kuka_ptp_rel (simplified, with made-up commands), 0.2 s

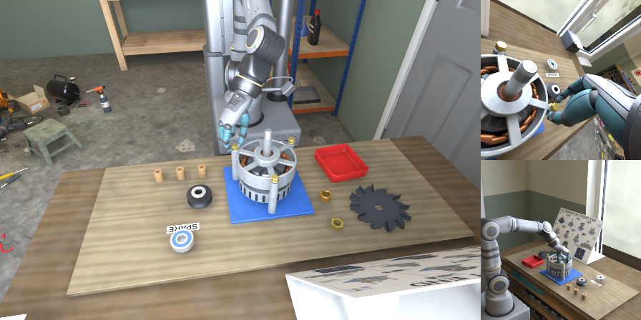R joints 16 -11 15 120 -32 53 69, 418 -73 131, -1 2 -100, 58 -82 -2, 12, tips 13 22 105, 13 57 105, 5 36 61. Torso joints 405. Base. Camera 913 -127 527, -74 10 -67, 14 99 -1

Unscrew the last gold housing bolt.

PTP_REL {A1 -0.07, A2 6.78, A3 3.00, A4 -6.21, A5 -1.80, A6 12.31, A7 16.77}
GRIP(11.8)
